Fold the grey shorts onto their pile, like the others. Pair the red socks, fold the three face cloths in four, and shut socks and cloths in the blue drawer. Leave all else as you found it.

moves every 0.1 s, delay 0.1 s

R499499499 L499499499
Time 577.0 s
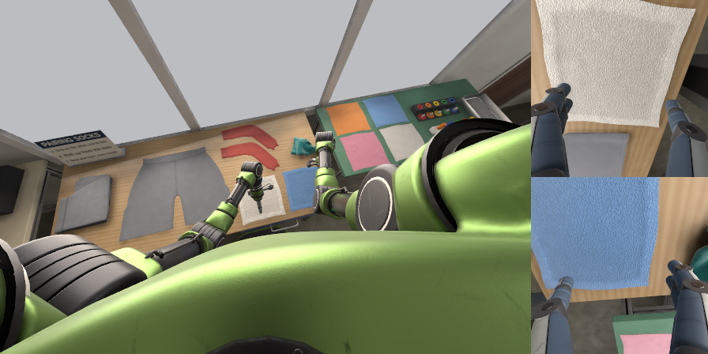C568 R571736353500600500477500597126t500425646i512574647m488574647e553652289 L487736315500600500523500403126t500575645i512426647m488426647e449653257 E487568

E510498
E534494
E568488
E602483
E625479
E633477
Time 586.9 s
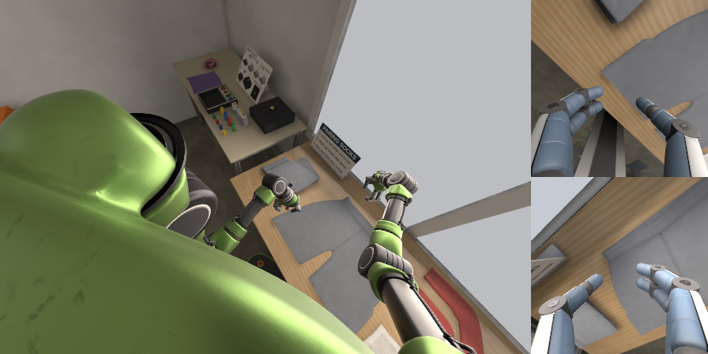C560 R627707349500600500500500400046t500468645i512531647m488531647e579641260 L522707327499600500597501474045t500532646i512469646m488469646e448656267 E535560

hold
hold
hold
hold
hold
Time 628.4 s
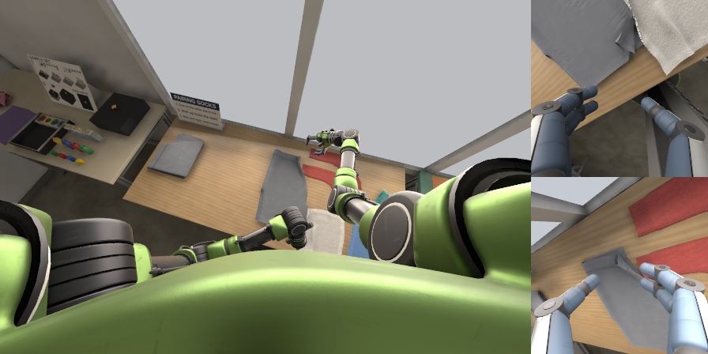C566 R564714393472594520577534446056t500463645i512536646m488536647e565647294 L524711276489597519548522415060t500540646i512462646m488463647e442656246 E495566

B529547420
B527545424
B525541430
B522536438
B518531448
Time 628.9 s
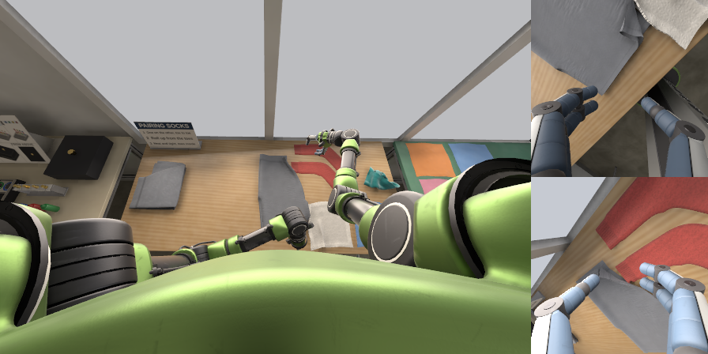C566 R565714393472594520577534446056t500463645i512536646m488536647e565647293 L524711275489598519548522415060t500540646i512462646m488463647e442656248 E495566

B514524459
B510517472
B505509485
hold
hold
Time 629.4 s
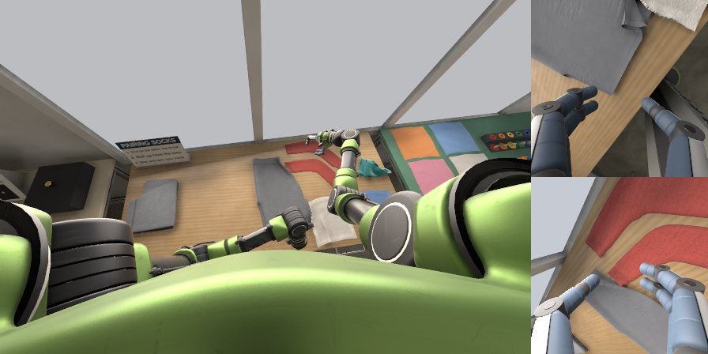C566 R565714392472594519577534446056t500463645i512536646m488536647e566647292 L524711275489598519548522415060t500540646i512462646m488463647e443656245 E495566

hold
hold
hold
hold
hold
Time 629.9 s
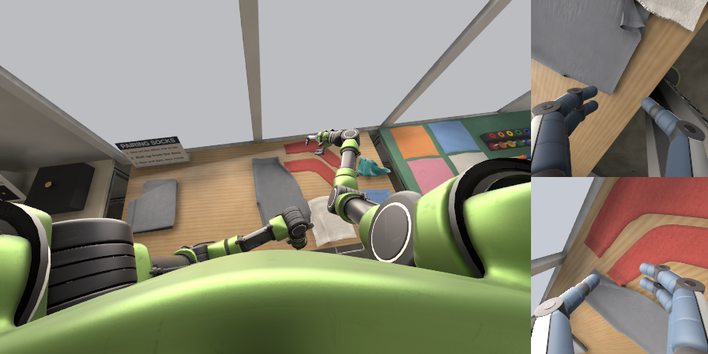C566 R564714393472594520577534446056t500463645i512536646m488536647e564647293 L524711275489597519548522415060t500540646i512462646m488463647e442656246 E495566

hold
hold
hold
hold
hold
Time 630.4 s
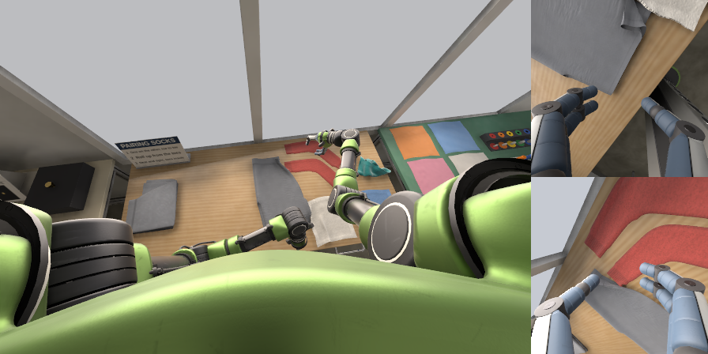C566 R564714393472594520577534446056t500463645i512536646m488536647e565647293 L524711275489597519548522415060t500540646i512462646m488463647e442656246 E495566

R498500497500501500500t500499500i500501500m500501500 L497501502i500499501m500498500
R494505483498506498500t500492500i500508500m500508500 L490506514498502499500t500505500i500494501m500494500
R489510467495512497500 L482512528497504499500m500494500
R485514454493516495500 L476517539496506498500i500496500
R483515450493518495500 L472519544495506498500
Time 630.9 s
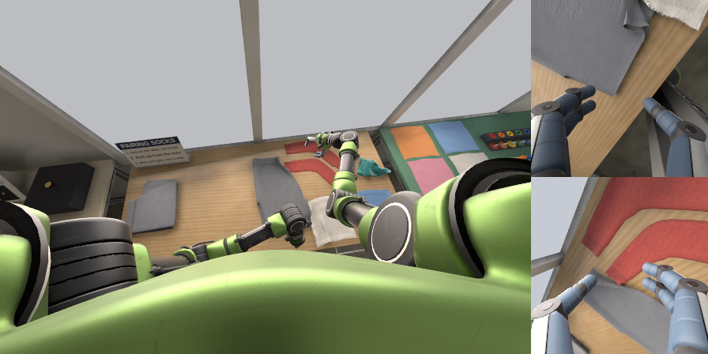C566 R563716388474595519575532442067t500458645i512541646m488541647e562649288 L522713279490598518547520414068t500543646i512458647m488458647e442656245 E495566

R482516449493518495500 L471520546495506497500
R483517450493519495500 L472520547495506498500
R483517450493519495500 L473520547495506498500
R484518450493519495500 L473520547495507498500
R484518449493519495500 L472520547496506498500
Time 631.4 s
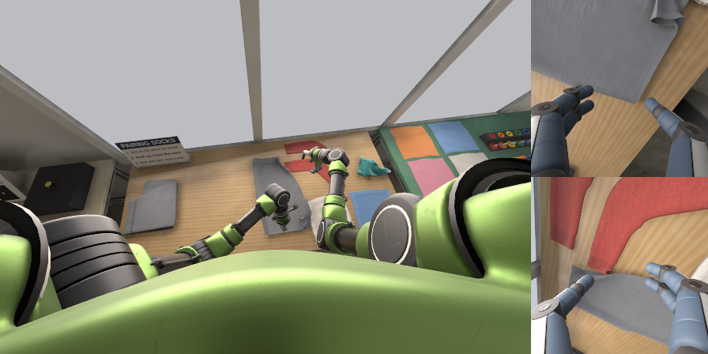C566 R556723367486598513557519420071t500456645i512544646m488544647e553656261 L510722300495599510539511409071t500544646i512456647m488457647e446656250 E495566

R484517450492519495500 L472520547496506498500
R483517449492519495500 L472520546496506498500
R483517450492518495500 L472520546495507498500
R483518449492518495500 L472520547495507498500
R485517453493518495500 L473518544496506498500
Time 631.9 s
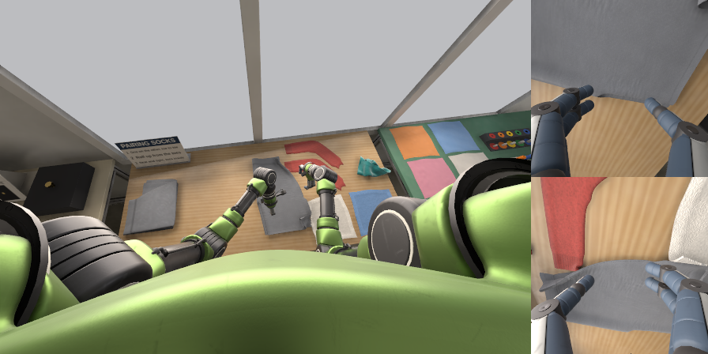C566 R550731347496600505535506406071t500456645i512544646m488544647e550656242 L499731319499600503531504405071t500544646i512456647m488457647e452654264 E495566

R489512466495513496500 L481512532497504499500
R494506481 L489506517
hold
L499500500
hold
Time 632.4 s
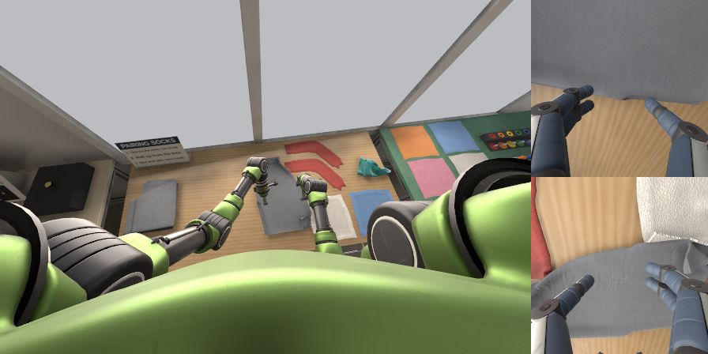C566 R547735336500600500521500402071t500456645i512544646m488544647e551654236 L493735329500600499526499404071t500544646i512456647m488457647e454652272 E495566

hold
hold
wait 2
L501499499
hold
hold
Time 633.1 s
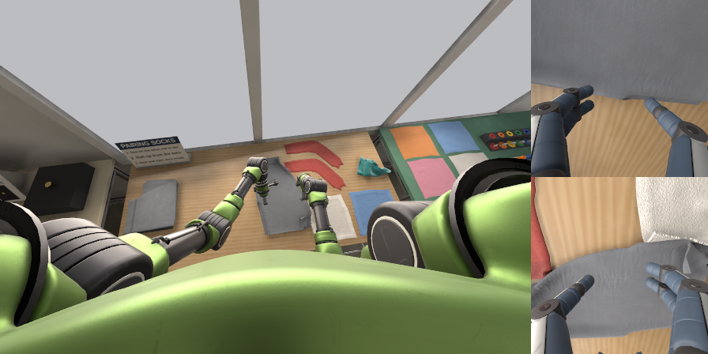C566 R547735336500600499522499402071t500456645i512544646m488544647e551654236 L493735329500600500526500404071t500544646i512456647m488457647e454652272 E495566

hold
L499500499
hold
R500504499 L500504499
R499511499501501500500 L502511500500502500500
R498519499 L503518500
R496523499 L504523500500503500500
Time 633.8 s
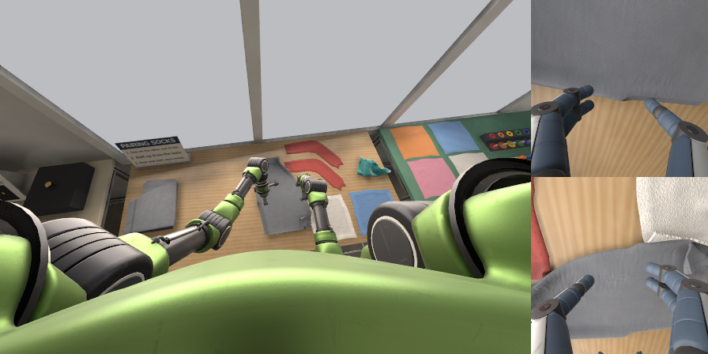C566 R547737336500600500521500402071t500456645i512544646m488544647e551655237 L494737329500600500526500403071t500544646i512456647m488457647e455651274 E495566

R496525500500501500500 L505524501501503500500
R496525500 L505525501501503500500
R497520499500501500500 L504520501501503500500
R498512499
R499505499501501500500 L500505499
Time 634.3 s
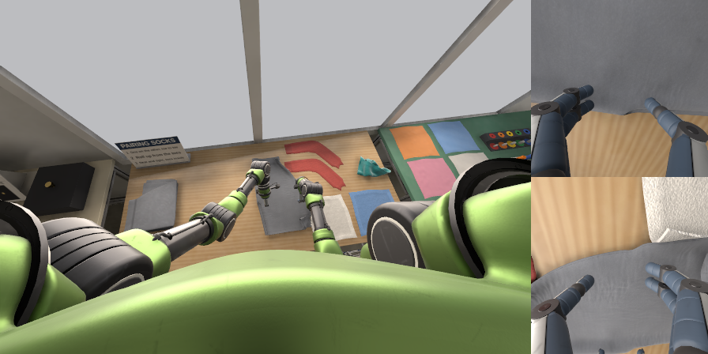C566 R546746336500600500520500402071t500456645i512544646m488544647e551655240 L496746329500600500522500402071t500544646i512456647m488457647e458648279 E495566

hold
hold
hold
hold
R499501499 L500500499
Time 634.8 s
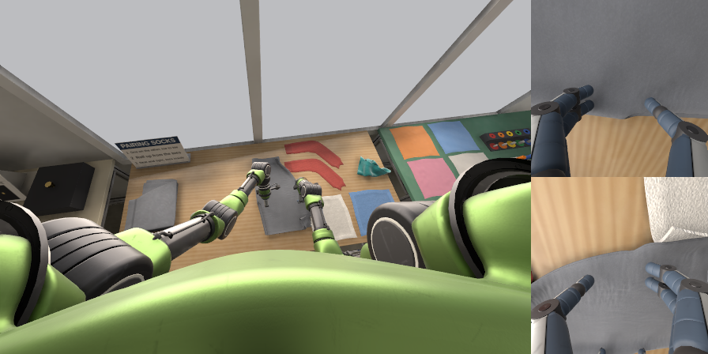C566 R545747336500600501519500402071t500456645i512544646m488544647e552655240 L496747330500600501521501402071t500544646i512456647m488457647e459648280 E495566

R499502499 L500502499
R499503499 L500503499
R500503499 L500503499
R500503499 L500503499
R500503499 L500503499
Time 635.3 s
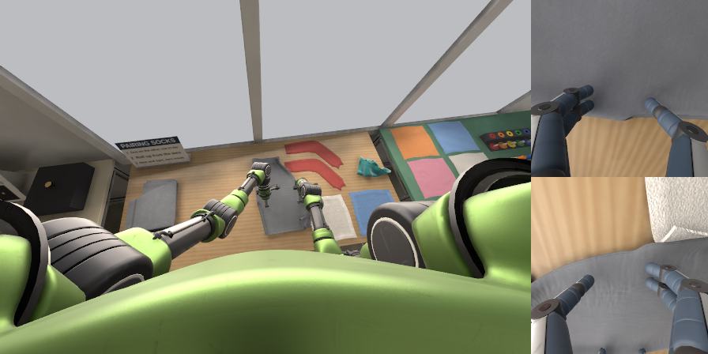C566 R545748336500600500519500402071t500456645i512544646m488544647e552655240 L496748329500600500521500402071t500544646i512456647m488457647e459648280 E495566

L500503500
R499501499 L499503500
R499501499 L499504499
R499502499 L499504499
R500502499 L500504499
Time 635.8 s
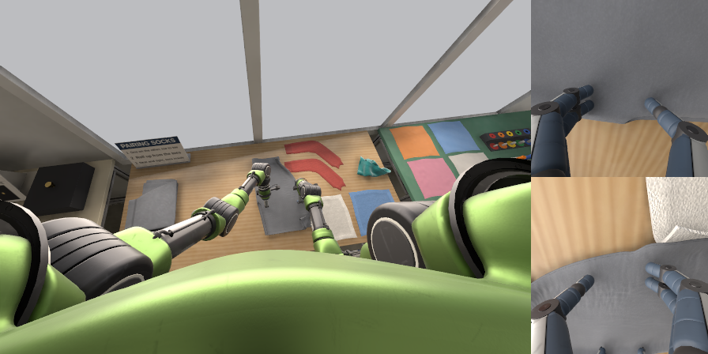C566 R545749336500600500519500402071t500456645i512544646m488544647e551655241 L496750330500600500521500402071t500544646i512456647m488457647e459647282 E495566

R500502499 L500503499
R500502499 L500503499
R500502499 L499503499
hold
hold
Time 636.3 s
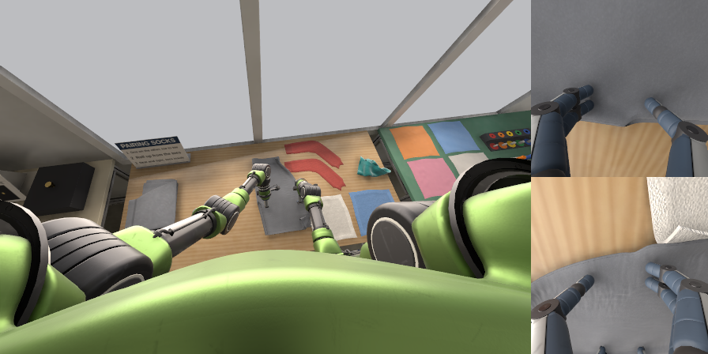C566 R545750336500600500519500402071t500456645i512544646m488544647e551655241 L496751330500600501521501402071t500544646i512456647m488456647e460646283 E495566

R499500500
Lm500499500
Lt500501500
Lt500501499
R500500499t500506500i500495500m500495500 Lt500496500i500505500m500505500
R500501499 L500501499t500495500
R500502499i500495500m500495500 L500502499t500495500m500505500
R500502499t500505500i500495500m500495500 L500502498t500495500i500505500m500505500
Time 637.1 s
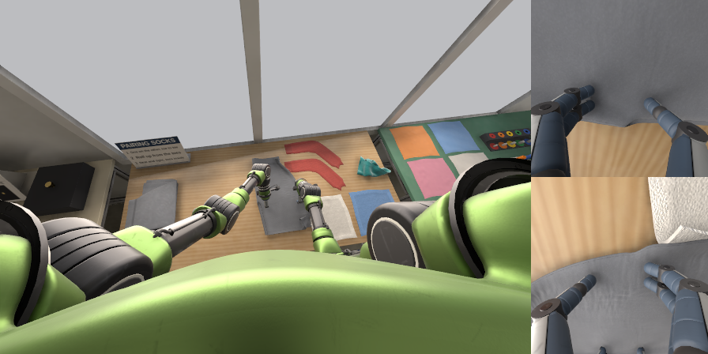C566 R545751336500600500519500402063t500460645i512540646m488540647e551655242 L496752330500600501521501402066t500542646i512459647m488459647e461646284 E495566

R500502499t500505500i500495500m500495500 Lt500495500i500505500m500505500
R500502499t500505500i500495500m500495500 L499502497t500495500i500505500m500505500
R499502499t500505500i500495500m500495500 Lt500495500i500505500m500505500
Rt500505500i500495500m500495500 Lt500495500i500505500m500505500
R499502500i500495500m500495500 Lt500495500i500505500m500505500
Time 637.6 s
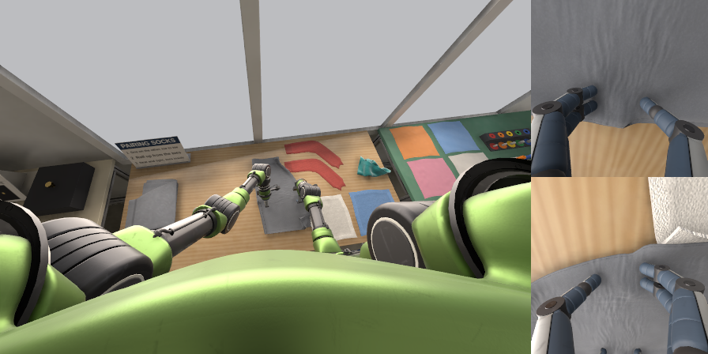C566 R545752336500600500519500402051t500467645i512535646m488536647e551656242 L496752330500600501521501402057t500537646i512462647m488462647e461646284 E495566

Rt500504500i500495500m500495500 L499503498t500495500i500505500m500501500
Rt500504500i500495500m500495500 Lt500495500i500505500
Rt500504500i500495500m500495500 Lt500495500i500505500m500499500
Rt500504500i500495500m500495500 L499502497t500494500
Rt500504500i500495500m500495500 Li500505500
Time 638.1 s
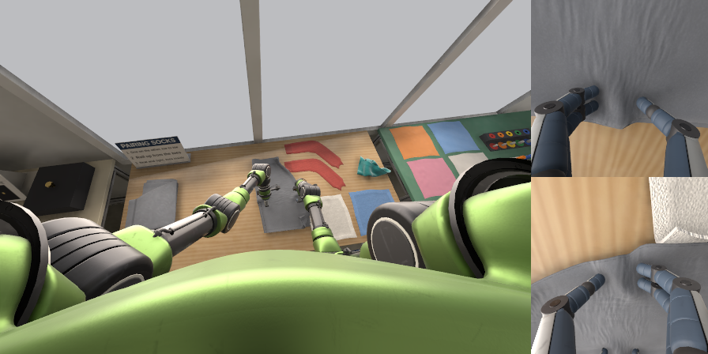C566 R545752336500600500519500402043t500471645i512531647m488532647e552656243 L496752331500600501521501402052t500532646i512464647m488463646e461646285 E495566

Rt500504500i500495500m500495500 L499502497499500500500t500494500i500505500
Rt500504500i500495500m500495500 Lt500494500i500505500
Rt500505500i500495500m500495500 Lt500494500i500505500
Ri500495500m500495500 Lt500494500
Rt500505500i500495500m500495500 Lt500494499
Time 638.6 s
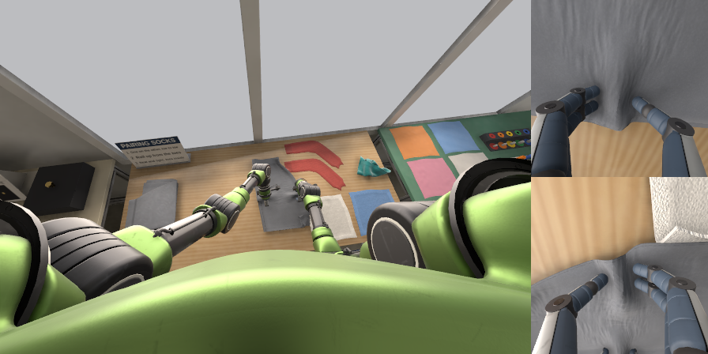C566 R545752337500600500519500402034t500476645i512526647m488528647e552656243 L496752330500600501521501402045t500526646i512465647m488463646e461646284 E495566

Rt500505500i500495500m500495500 Lt500494499i500501499
R500502498t500505500i500495500m500495500 Lt500494499
Rt500505500i500495500m500495500 Lt500495500
Rt500506500i500495500m500495500 Lt500495500i500500501
Rt500506500i500495500m500495500 L498503498t500495500
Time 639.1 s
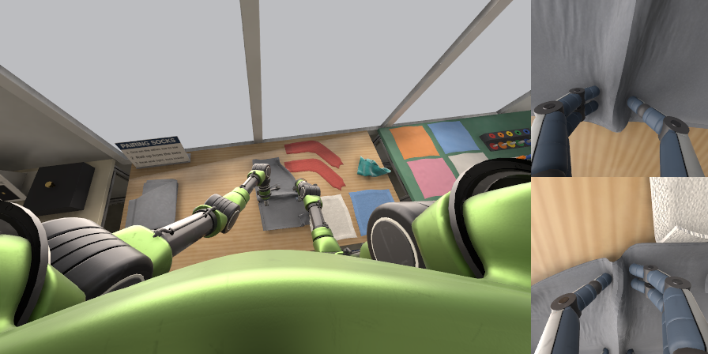C566 R545752337500600500519500402024t500481646i512521647m488523647e552656243 L496752330500600501521501402038t500519645i512465646m488463646e461646284 E495566

Rt500506500i500495500m500495500 Lt500495500
R500503498t500507499i500494500m500495500 L498502498t500495500
Rt500502499i500494500m500495500 Lt500495500
R500503498i500494500m500494500 Lt500494500
Ri500493499 Lt500494500
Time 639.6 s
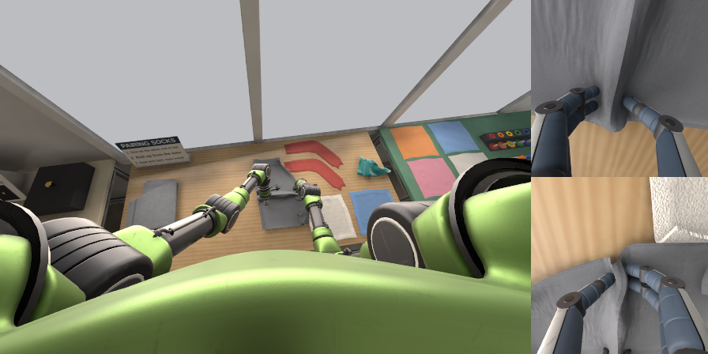C566 R545752337500600501519501402015t500485646i512516647m488518647e551656243 L496752330500600501521501402032t500513646i512464647m488463646e461646285 E495566

Ri500493499m500494499 Lt500494500
R500502499i500493499m500494499 Lt500494499
Rm500494500 Lt500493499
Ri500499500m500494500 Lt500494499
Ri500499499m500494499 L499503498t500495498i500505499m500504500
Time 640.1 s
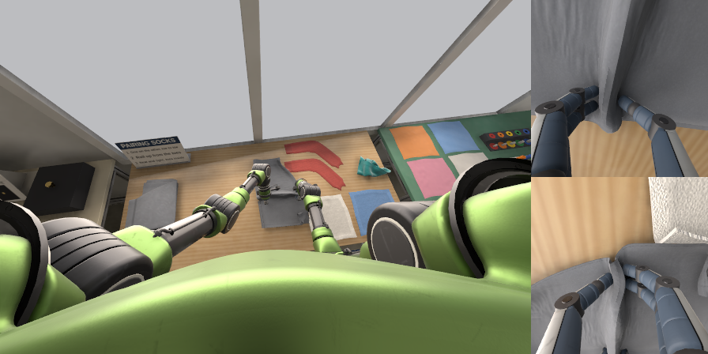C566 R545751337500600501519500402011t500484646i512512647m488513647e551656243 L496752330500600501521501402024t500505646i512464647m488462646e461646285 E495566

Rt500506498i500495498m500495498 Lt500488493i500513498m500512499
Rt500515494i500487495m500488495 Lt500481488i500520496m500520497
Rt500523489i500481492m500482492 Lt500481488i500520496m500520496
Rt500524488i500480491m500481491 Lt500485491i500517496m500516496
Rt500521489
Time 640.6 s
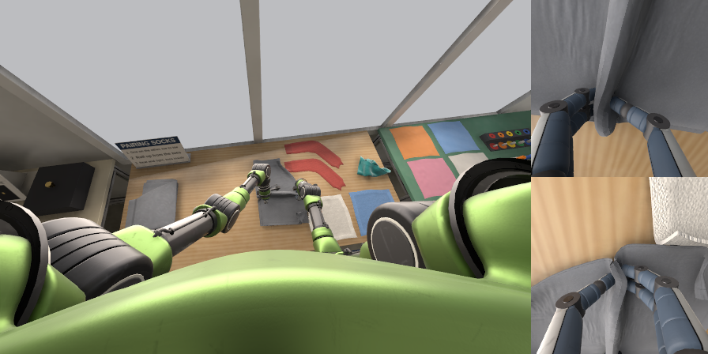C566 R545752336500600500519500402005t500488644i512510646m488511647e551656242 L496752331500600501521501402006t500495640i512472645m488472645e461646285 E495566

hold
Lt500486491i500517496
R500503499
Lm500515496
hold
L498503497
R500502498
hold
L499502497
hold
hold
R500503499
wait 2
R500502498
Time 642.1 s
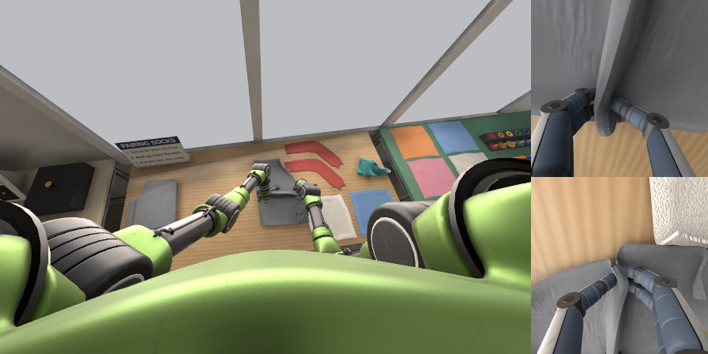C566 R546752337500600501519501402003t500490644i512508646m488510646e552656243 L496752331500600501521501402005t500494641i512472645m488472645e461645285 E495566

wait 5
R500503499
hold
hold
hold
R500502498 L498503497
hold
L498502497
hold
hold
hold
R499496499502500500500 L499496496500500500500
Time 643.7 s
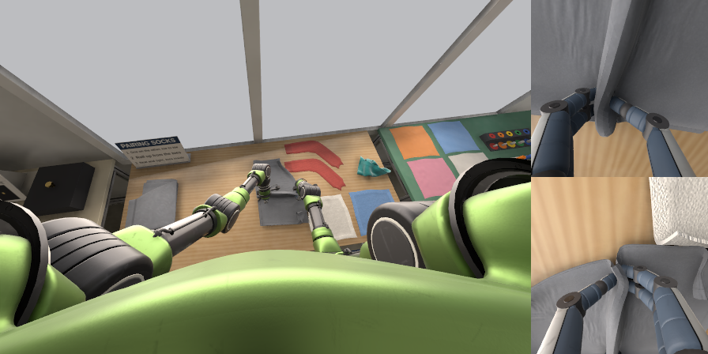C566 R545752336500600501519501402003t500490644i512508646m488510646e551656243 L496752331500600501521501402005t500494641i512472645m488473645e461646285 E495566

R499490500503500501500 L499490495502500500500
R499484500505500501500 L499485494504500501500t500485491
R499480500506500501500 L499481494505500501500
R499479499506500501500 L499480494506500501500
R499479501506500501500 L499480494506500501500i500517495
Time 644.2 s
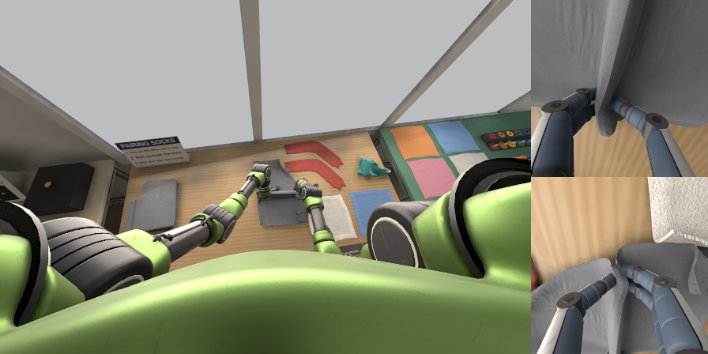C566 R545747336499600506519506402002t500490644i512508646m488510646e551655238 L496747329499600505521505402004t500494641i512473646m488473645e458649277 E495566

R499480501506500500500 L500480495506500501500m500515496
R499480502506499500500 L500480496505500501500
R499480501506499500500 L500480496505500501500
R499479501507500501500 L500480496506500500500
R498475500510500502500 L499477496509500501500
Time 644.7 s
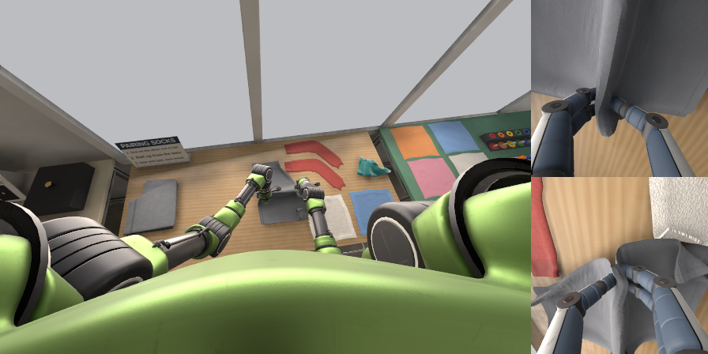C566 R545739337498599514520514403002t500490644i512507646m488510646e552654233 L496739328498599513521513403004t500494641i512473646m488473645e454653267 E495566

R498471498512500502500 L498474496512500501500
R498469497514500502500 L498470497514500502500
R498467496515500502500 L498469497515500502500
R498467497516500502500 L498468498516500502500
R498467497516500502500 L498469498516500502500
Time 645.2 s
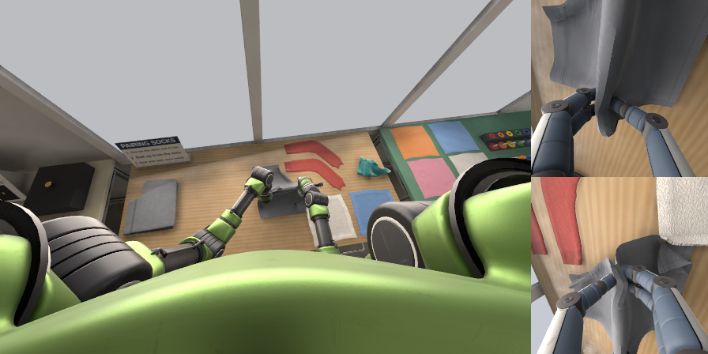C566 R544726338495594533519533408002t500490644i512507646m488510646e552650222 L496727327496595532520532407003t500494641i512473646m488473645e447656255 E495566

R498467498516500502500 L498469498516500502500
R497468497516500502500 L498470498515500502500
R497469497515500502500 L497470498515500502500
R498470497514500502500 L498471499514500502500
R498471498513500502500 L498473498514500502500
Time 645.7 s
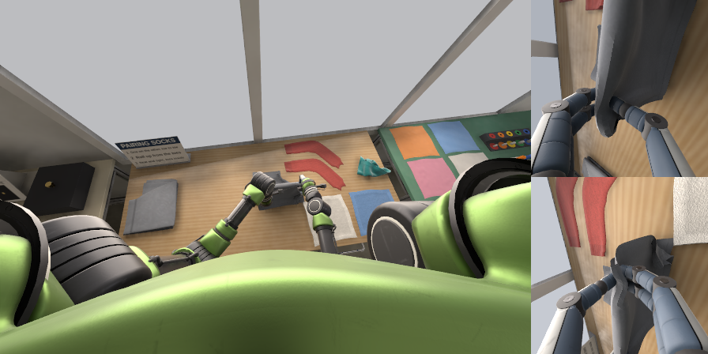C566 R543714337493586550518551416002t500490644i512507646m488510646e552647214 L495716327494587549519549415003t500493641i512473646m488473645e443656248 E495566

R498473498513500501500 L498475499513500501500
R498473499513501501500 L498475499513500501500
R498472498512501501500 L497473499512500501500
R498469499512501501500 L497471499511500502500
R498468498511500501500 L497469499511500502500
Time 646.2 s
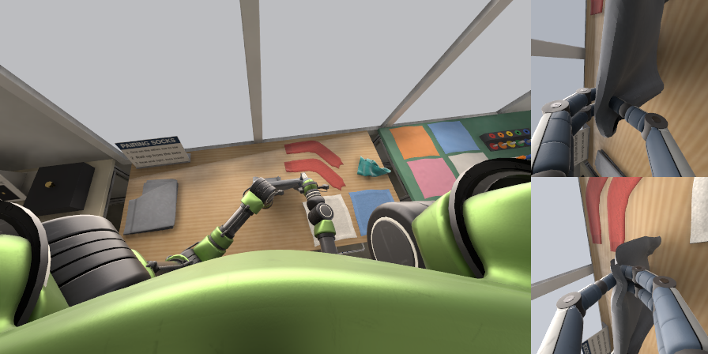C566 R542703337492576564517565426002t500490644i512507645m488509646e553644207 L494705328492577564518564425003t500493641i512473646m488473645e438656242 E495566

R498466499511500502500 L497469499511500502500
R498467498511500502500 L497468499511500501500
R498467498511500502500 L496468499511500501500
R498467498511500501500 L496468499511500501500
R498467498511500501500 L497468499511500502500
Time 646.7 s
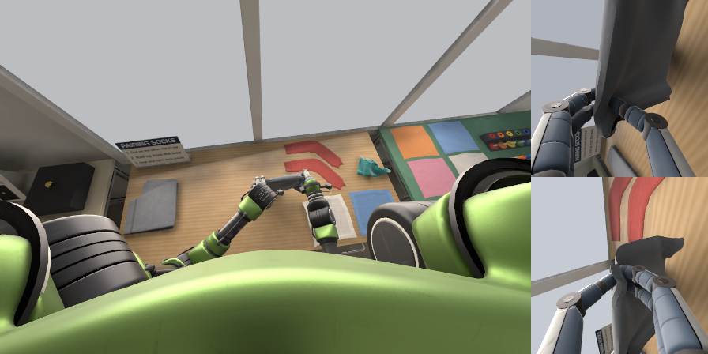C566 R541690337490566575515575436001t500490644i512507645m488509646e554640202 L493692328491566574517575436003t500493641i512473646m488473645e434656239 E495566

R497467499511500501500 L497469499511500502500
R497470499510500501500 L497471499510500502500
R498478499508501501500 L497479500507500501500
hold
hold
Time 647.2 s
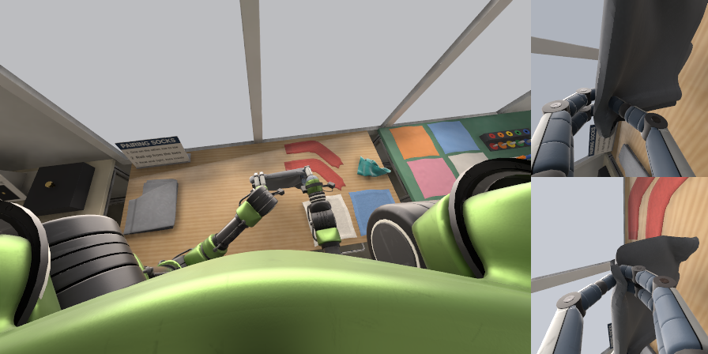C566 R541678337489555583514583446001t500490644i512507645m488509645e556638199 L492681328490556582515583446003t500493640i512473646m488473645e431656237 E495566

hold
R500500500500500500500 L500500499
hold
hold
hold
